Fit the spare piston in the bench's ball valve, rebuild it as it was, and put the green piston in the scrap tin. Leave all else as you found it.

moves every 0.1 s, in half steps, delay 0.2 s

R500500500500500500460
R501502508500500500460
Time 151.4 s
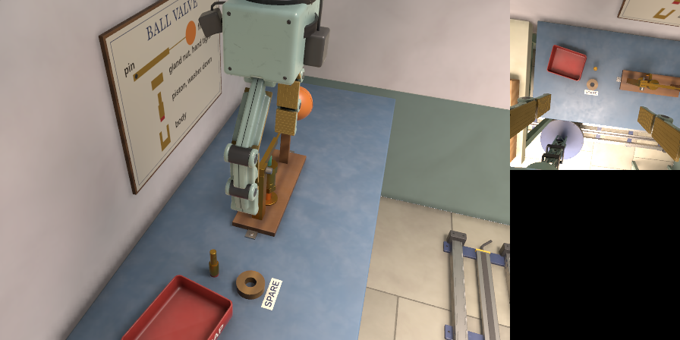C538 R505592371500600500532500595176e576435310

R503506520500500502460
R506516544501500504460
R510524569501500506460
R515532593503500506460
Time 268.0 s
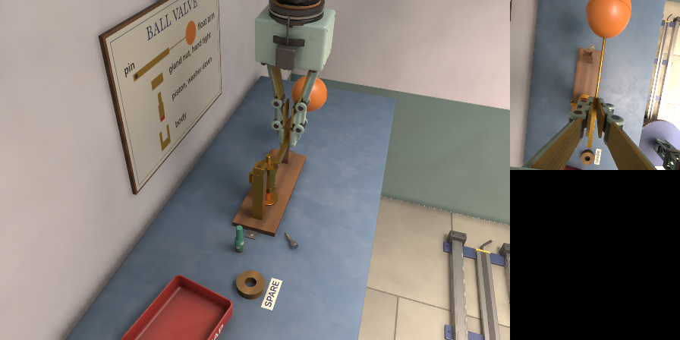C538 R516615429502600503595499468008e573463349

R479516509498500502500
R489526506498500502500
R496520501
R500508500
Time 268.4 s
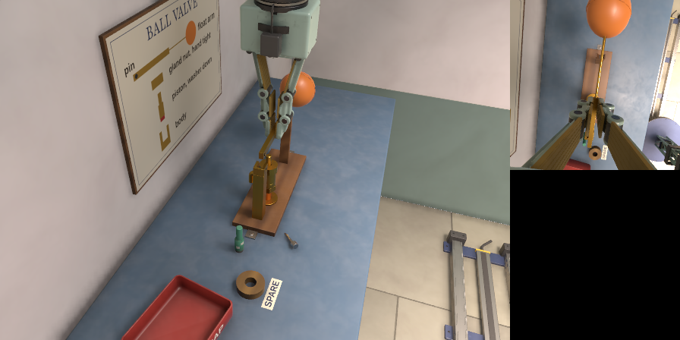C538 R511614432501600500595499468008e570467351

hold
hold
R500502500
R502506500
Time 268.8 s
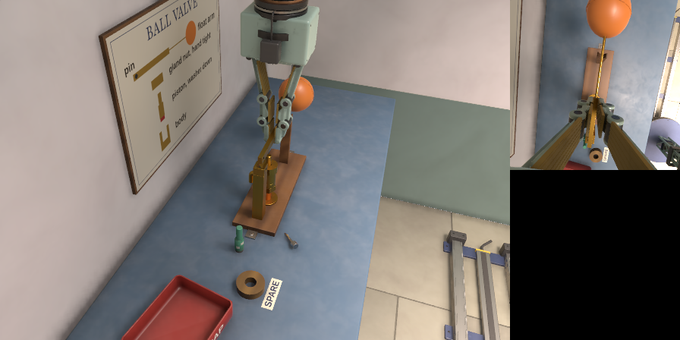C538 R511616432500600500595500468008e570468352

R502510500
R502508500
R498504500
R496504501
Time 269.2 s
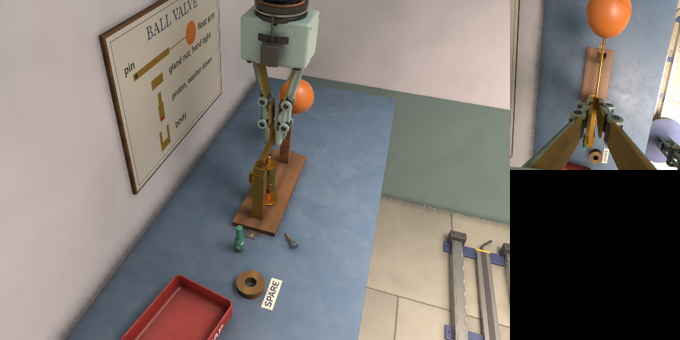C538 R511618432500600500595500468008e570469353

R496506501
R496504499
R498506500
R500510500
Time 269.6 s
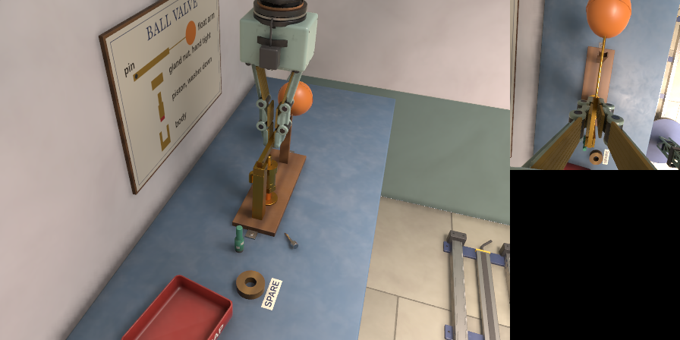C538 R510619432501600500595499469008e569470353

R502512498500502502500
R502510498
R502504498
R500502500
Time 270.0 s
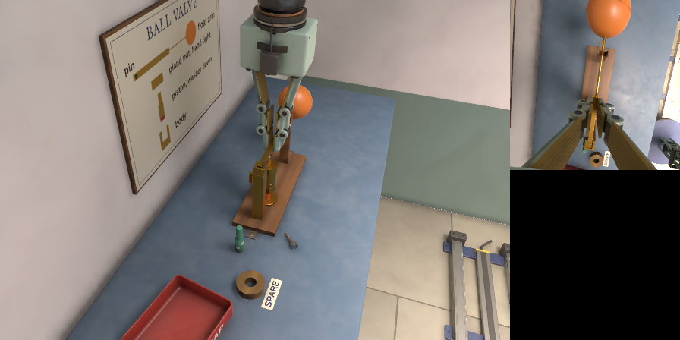C538 R510622432500600500595500468008e569470354

hold
hold
R500502500500500500513
hold
hold
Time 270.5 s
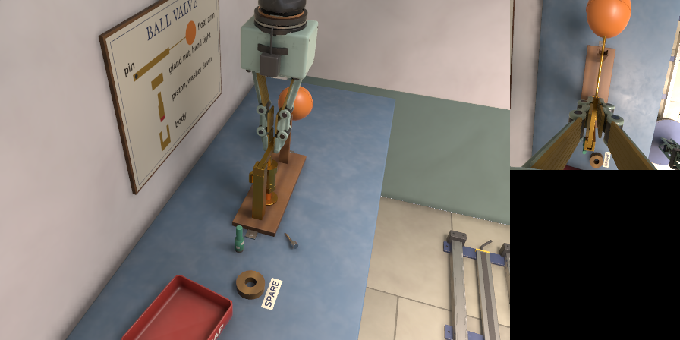C538 R510622432500600500595500468008e569471354

hold
hold
hold
R500486500
R500472498500498500506
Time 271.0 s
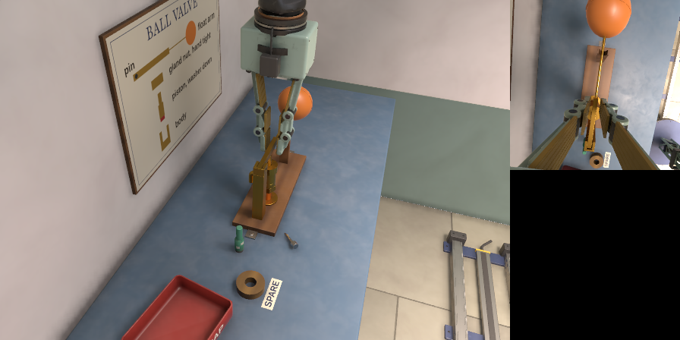C538 R510622432500600500595500468021e569471354

R503452493500492500500
R504444483500486500500
R511454464500478500500
R518478441498472500500
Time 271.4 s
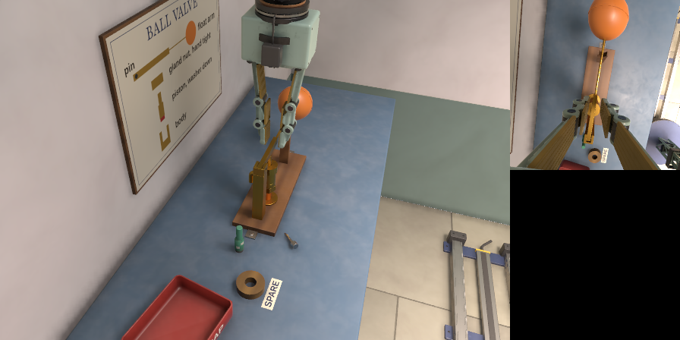C538 R511616431500600500596500471027e570468352

R524508424498466498500
R528526411498464498500
R529542405500466498500
R529554405498468498500
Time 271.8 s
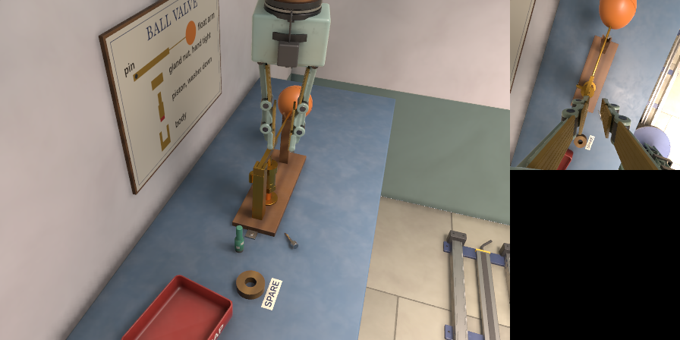C538 R514613418500600501600501492027e573458344

R524564412498466498500
R523576420498464498500
R519584435498464498500
R515588451498466498500
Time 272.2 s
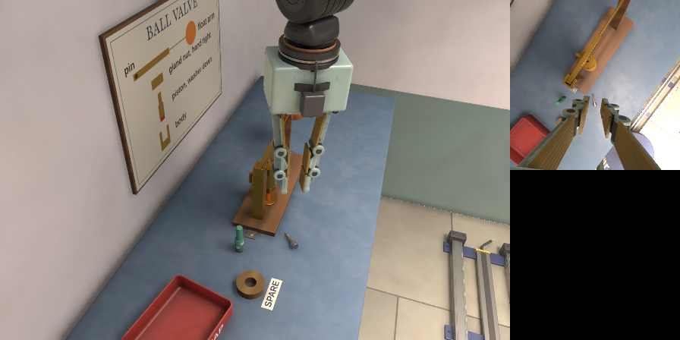C538 R520625400500600501599500517027e572453338

R510584470496470499500
R506568483498476500500
R503546493498484500500
R502528498500490500500
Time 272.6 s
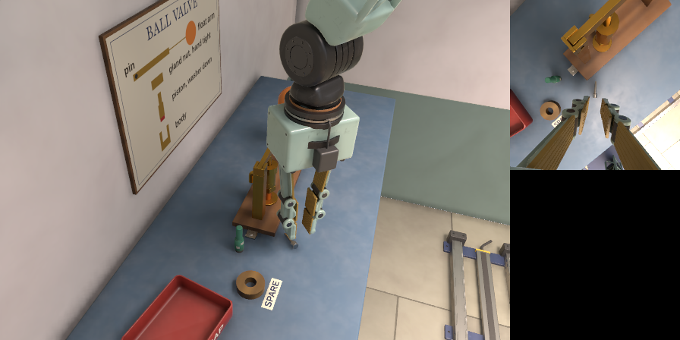C538 R522642390500600500592500539027e567459340

R500512502
hold
hold
hold
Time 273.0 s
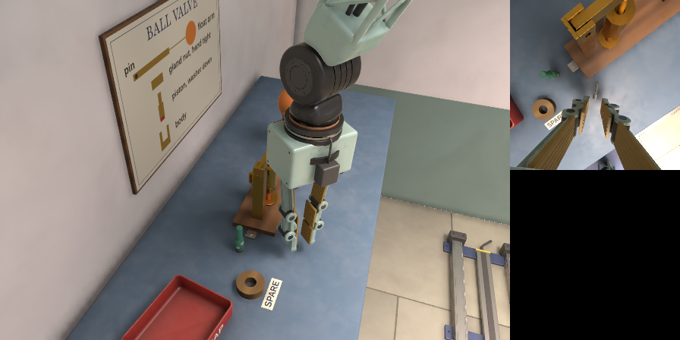C538 R523647390500600500589500545027e564463342

R500508498
R500516498
R500524500500502500500
R500526500
R500524500
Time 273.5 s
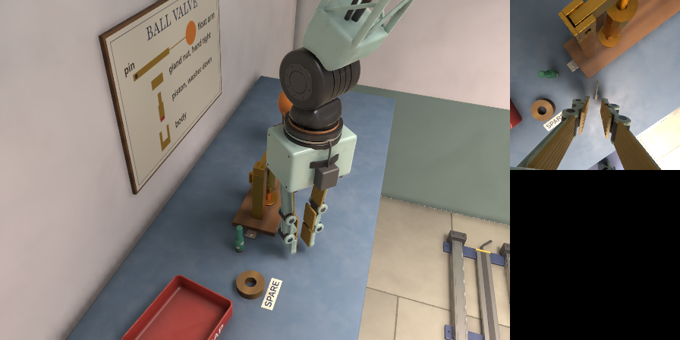C538 R523650390500600500589500545027e564464343

R500518500
hold
hold
R500500500500500500473
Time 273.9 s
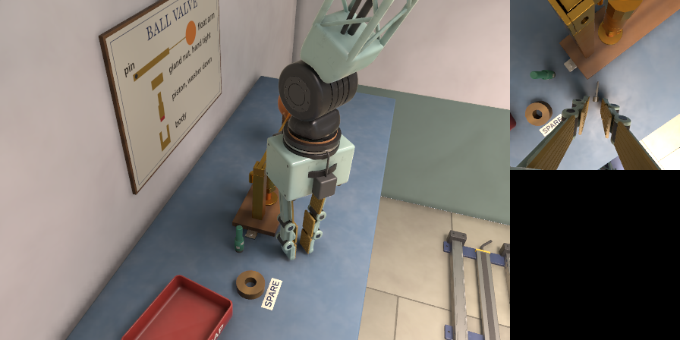C538 R523654390500600500590500544027e562467345

hold
hold
hold
hold
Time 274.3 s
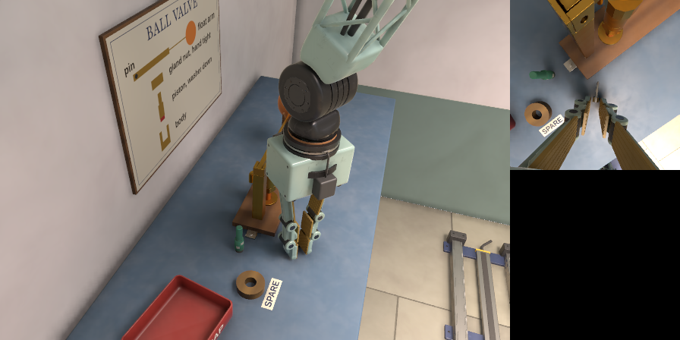C538 R523654390500600500590500544013e562467345

hold
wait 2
R500488500
R500474500500496502500
R503458504500484502500
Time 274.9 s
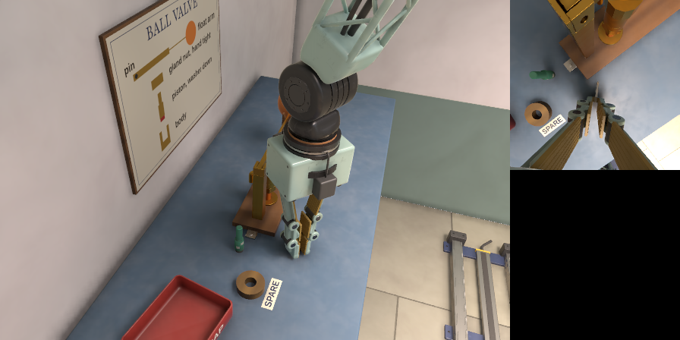C538 R523654390500600500590500544011e562467345

R505450509503472504500
R506446517503466504500
R509446521503464504500
R512446527503464504500
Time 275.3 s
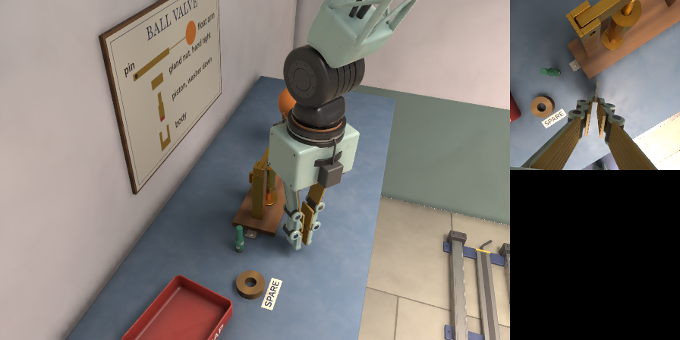C538 R523647391498600501585501553011e566462342

R514442528503464504500
R512440531505464505500
R508444531505464503500
R500450530505464503500
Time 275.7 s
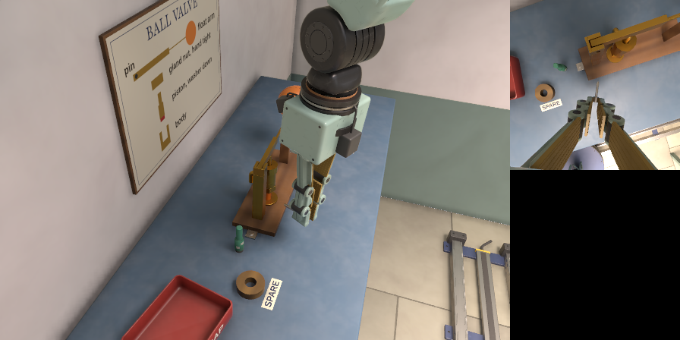C538 R525635396495600503568502573011e573454340

R492458529505464503500
R480470527503466504500
R471478524503470504500
R470488518503480504500
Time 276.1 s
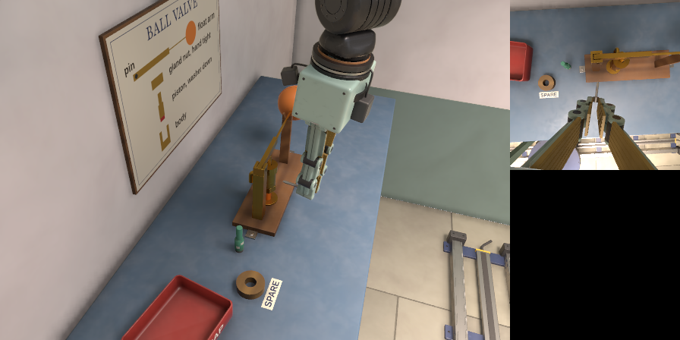C538 R526625402491600504547501588011e579450338

R477496511503490504500
hold
hold
R500500500
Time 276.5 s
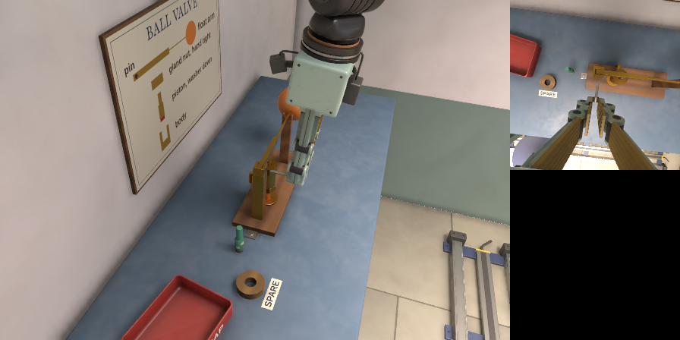C538 R521621406489599503532500595011e579450339

hold
hold
R496500501
R490500503
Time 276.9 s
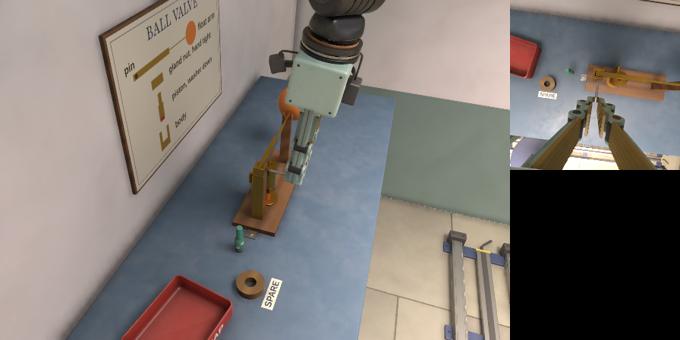C538 R520621406488599504532500595011e579450339

R487500506
R487500506
R487500506
R487500506
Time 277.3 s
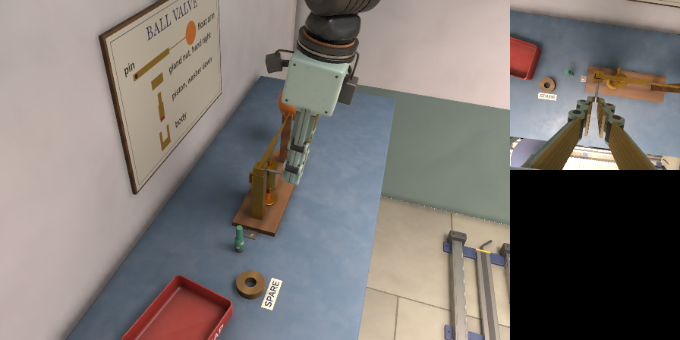C538 R519621406488599504532500595011e578451339

R490500503
R494500503502500502500
hold
hold
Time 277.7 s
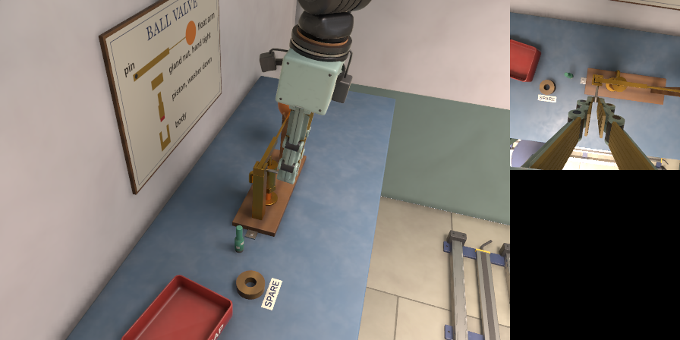C538 R517621407489599503532500595011e577452340

R488500504
R481500507
R473500510
R473500510
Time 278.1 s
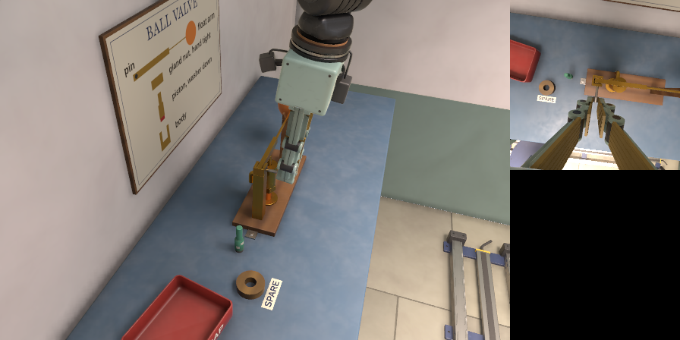C538 R516621407488599504532500595011e576452340

R475500510
R481500507
hold
hold
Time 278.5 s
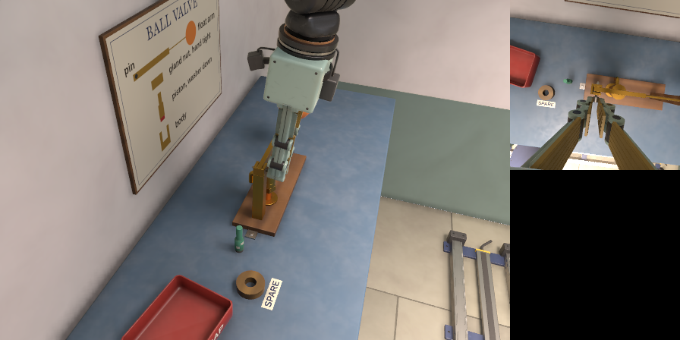C538 R512621409489599504532500595011e574454340

hold
R496500503500500500515
R498500502
hold
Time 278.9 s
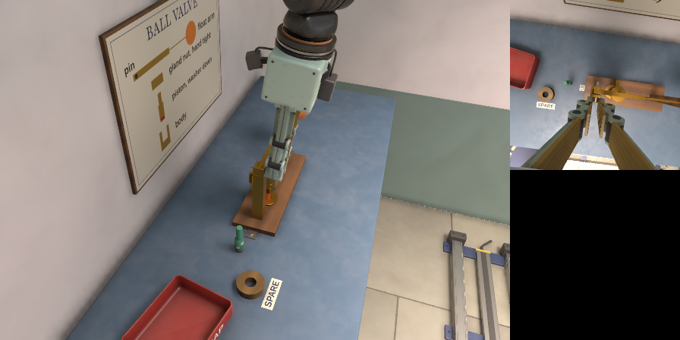C538 R511621409488599504532500595011e574454340

hold
hold
hold
hold
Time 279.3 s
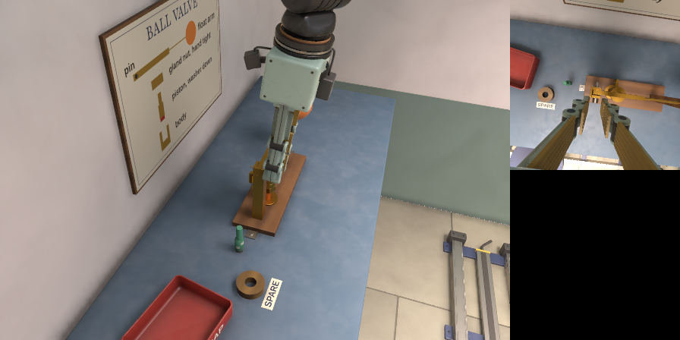C538 R511621409488599504532500595026e573455340

hold
R506490497
R511478494
R514464486
R507462479499500496500
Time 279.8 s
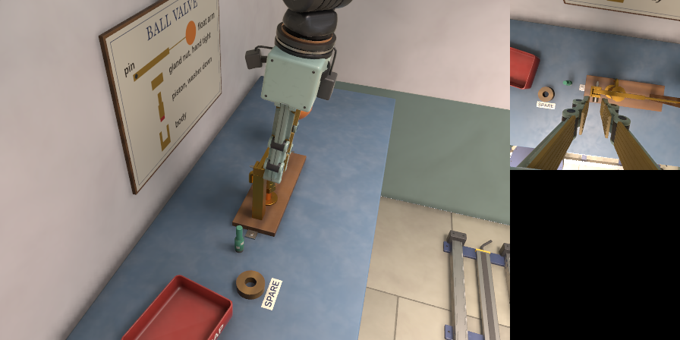C538 R512620409488599504532500595026e574454340

R483474462497500492500
R457494452497500490500
R435518442497500490500
R427536442497500492500
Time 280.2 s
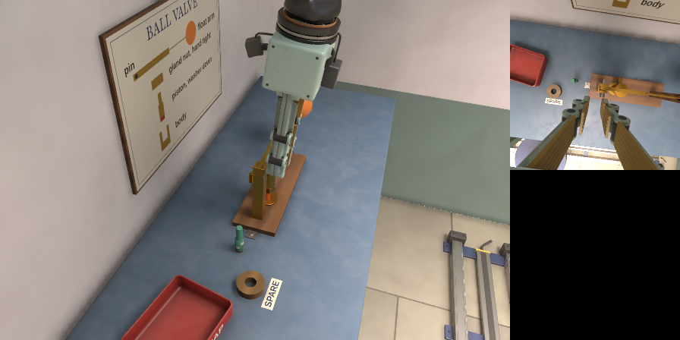C538 R511614403491599503532500595026e576449335

R432558451497500492500
R450572463497500492500
R471572478497500494500
R486562488
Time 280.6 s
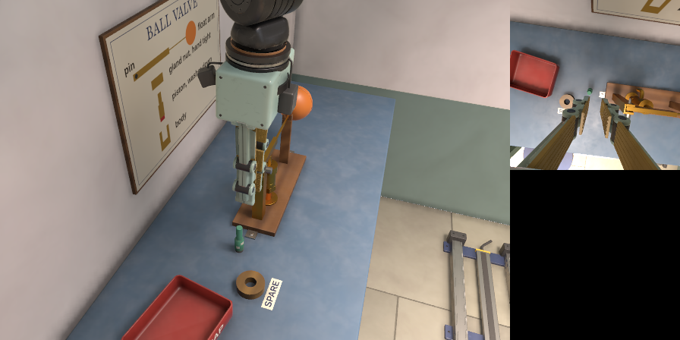C538 R497623393497600502532499595026e563455332

R493544497498500500500
R498526498
R500512500
hold
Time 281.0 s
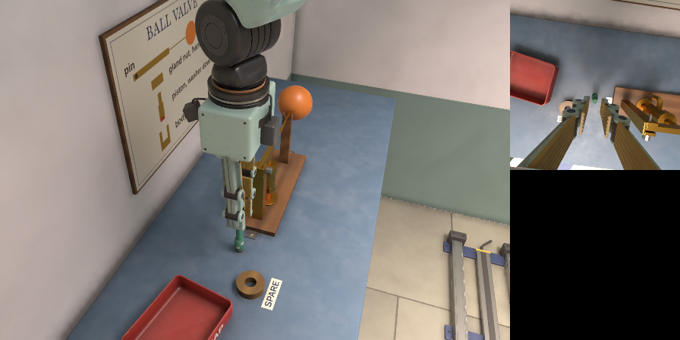C538 R494634390500600500532500595026e555464334

hold
hold
R498508500
R498520500
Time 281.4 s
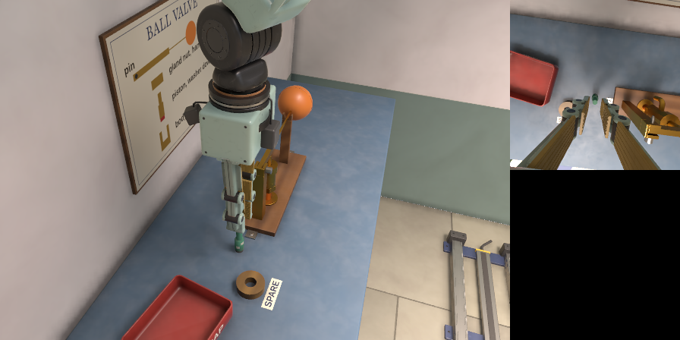C538 R494635390500600500532500595026e554465335

R498532500
R500534500
R500530500
R500520500
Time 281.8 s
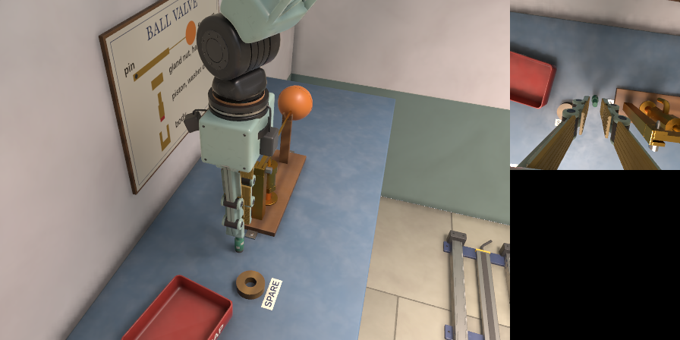C538 R494640390500600500532500595026e553467336

R500510500
hold
hold
R502500500500500500474
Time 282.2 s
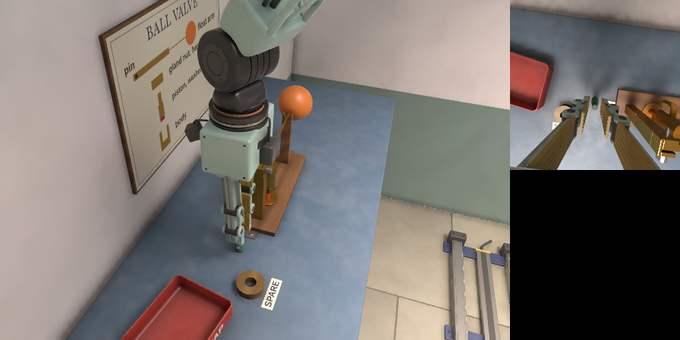C538 R494643390500600500532500595026e551470337

hold
R500500500
hold
hold
hold
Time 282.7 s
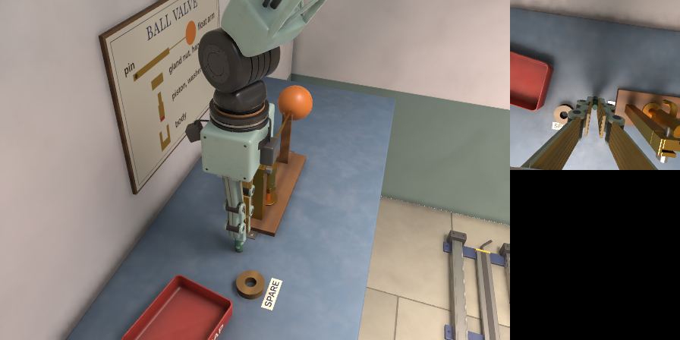C538 R494643390500600500532500595011e551470338

hold
hold
R500488500
R497474496
R489452479
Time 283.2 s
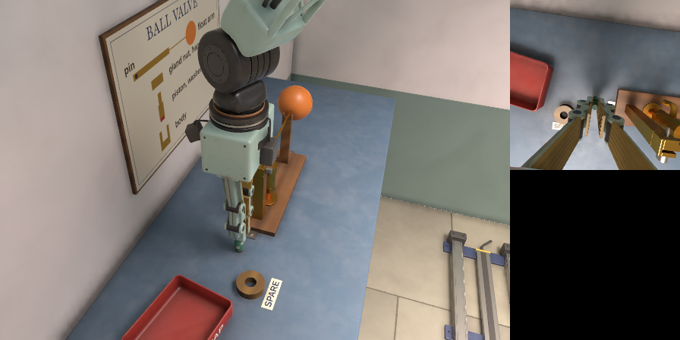C538 R494643390500600500532500595010e551470338

R476442459
R462444435
R452454418
R447466409
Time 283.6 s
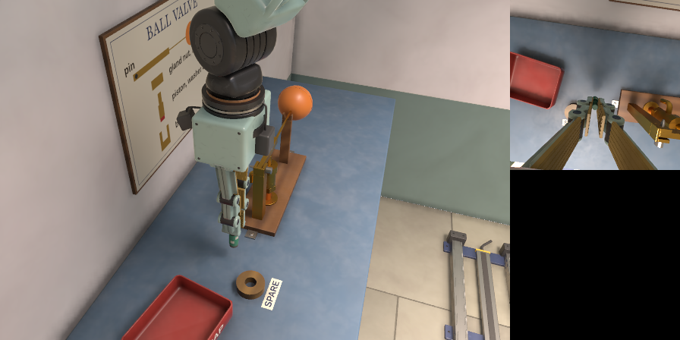C538 R491634385499600500532500595010e553464333

R446474407
R447486411
R450496414
R460510429
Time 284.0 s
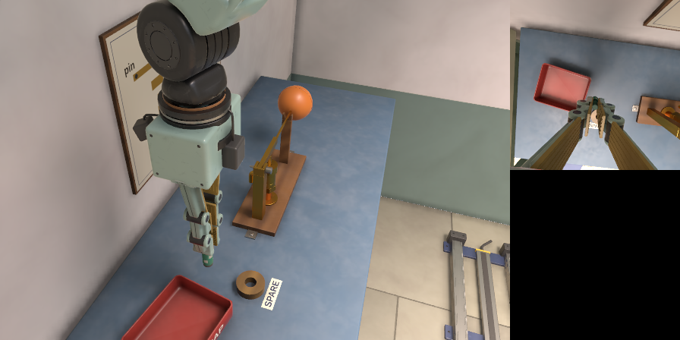C538 R480627366500600501532499595010e549459319

R470522446
R484526470
R492522489
R500512498
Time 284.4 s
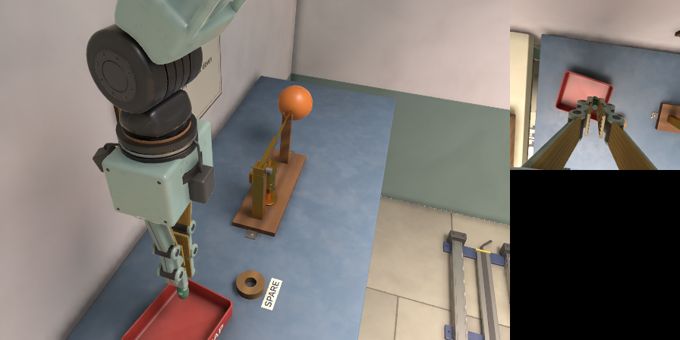C538 R472630353500600501532499595010e543459311

hold
hold
hold
R500506502
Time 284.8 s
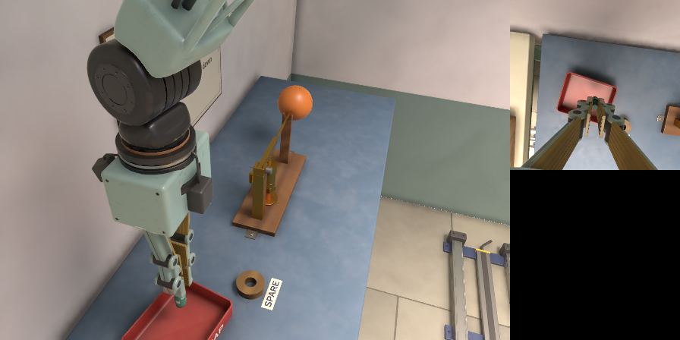C538 R472632352500600500532500595010e541461311

R500514502
R500528500
R500538500
R500538500502500500500
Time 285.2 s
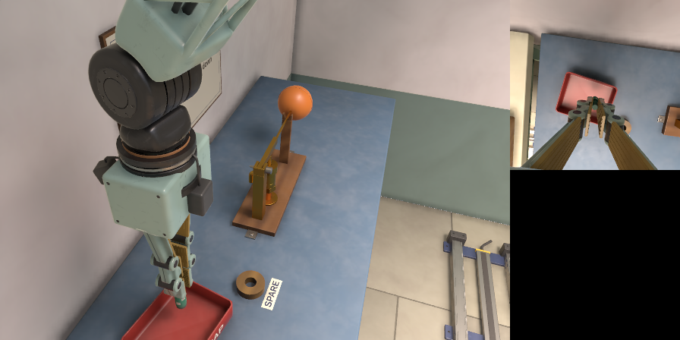C538 R472634352500600500532500595010e541461312

R500532500
R500520500
R500514500500500500514
R500508500
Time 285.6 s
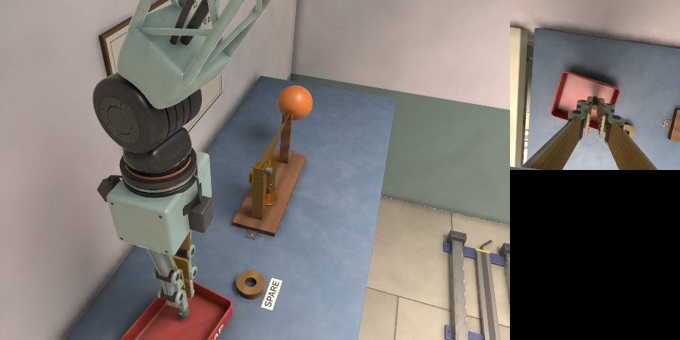C538 R472641352500600500532500595010e537466313

hold
R500500500
hold
hold
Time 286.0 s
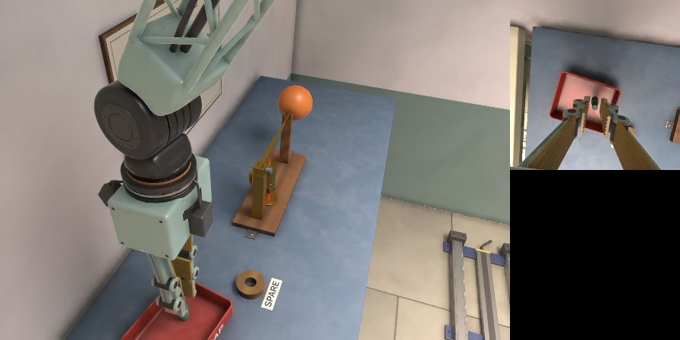C538 R472642352500600500532500595024e537467314

hold
hold
R500490500
R500476500
R504452497
